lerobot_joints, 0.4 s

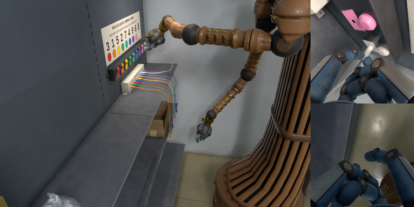R joints 90 29 -135 63 10 -32 -108, 443 -325 381, 30 -2 -95, -82 50 -27, 0, tips 0 28 137, 20 1 179, 0 -25 92, -20 0 178. L joints -19 89 -87 49 58 -59 -98, 861 -401 1164, 59 -33 -74, 81 23 54, 0, tips 0 -29 135, 11 3 178, 0 27 87, -10 4 179. Torso joints 397. Base. Camera 379 1310 1641, 23 -85 -48, -97 -23 -5
{"right_j1.pos": 89.9, "right_j2.pos": 28.5, "right_j3.pos": -135.1, "right_j4.pos": 63.0, "right_j5.pos": 10.4, "right_j6.pos": -31.6, "right_j7.pos": -107.6, "right_grip.pos": 0, "right_thumb_x.pos": 0.0, "right_thumb_y.pos": 27.8, "right_thumb_z.pos": 136.5, "right_index_x.pos": 20.0, "right_index_y.pos": 0.5, "right_index_z.pos": 178.7, "right_middle_x.pos": 0.0, "right_middle_y.pos": -24.8, "right_middle_z.pos": 91.6, "right_ring_x.pos": -19.9, "right_ring_y.pos": 0.2, "right_ring_z.pos": 178.5, "left_j1.pos": -18.5, "left_j2.pos": 88.6, "left_j3.pos": -86.6, "left_j4.pos": 48.6, "left_j5.pos": 57.8, "left_j6.pos": -59.0, "left_j7.pos": -97.7, "left_grip.pos": 0, "left_thumb_x.pos": 0.0, "left_thumb_y.pos": -29.1, "left_thumb_z.pos": 135.0, "left_index_x.pos": 10.8, "left_index_y.pos": 3.3, "left_index_z.pos": 177.7, "left_middle_x.pos": 0.4, "left_middle_y.pos": 27.2, "left_middle_z.pos": 87.4, "left_ring_x.pos": -10.5, "left_ring_y.pos": 3.8, "left_ring_z.pos": 178.7, "t1.pos": 397.5, "forward.pos": 0.0, "left.pos": 0.0, "turn_left.pos": 0.0}

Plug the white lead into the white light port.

{"right_j1.pos": 89.9, "right_j2.pos": 28.5, "right_j3.pos": -135.1, "right_j4.pos": 62.9, "right_j5.pos": 10.5, "right_j6.pos": -31.6, "right_j7.pos": -107.6, "right_grip.pos": 0, "right_thumb_x.pos": 0.0, "right_thumb_y.pos": 34.6, "right_thumb_z.pos": 122.1, "right_index_x.pos": 20.0, "right_index_y.pos": 0.5, "right_index_z.pos": 178.6, "right_middle_x.pos": 0.0, "right_middle_y.pos": -23.4, "right_middle_z.pos": 103.8, "right_ring_x.pos": -20.0, "right_ring_y.pos": 0.1, "right_ring_z.pos": 178.5, "left_j1.pos": -18.5, "left_j2.pos": 88.7, "left_j3.pos": -86.6, "left_j4.pos": 48.5, "left_j5.pos": 57.7, "left_j6.pos": -59.0, "left_j7.pos": -97.7, "left_grip.pos": 0, "left_thumb_x.pos": 0.0, "left_thumb_y.pos": -33.7, "left_thumb_z.pos": 123.8, "left_index_x.pos": 17.9, "left_index_y.pos": 3.3, "left_index_z.pos": 178.8, "left_middle_x.pos": 0.4, "left_middle_y.pos": 26.1, "left_middle_z.pos": 100.5, "left_ring_x.pos": -17.4, "left_ring_y.pos": 3.8, "left_ring_z.pos": 179.8, "t1.pos": 397.5, "forward.pos": 0.0, "left.pos": 0.0, "turn_left.pos": 0.0}
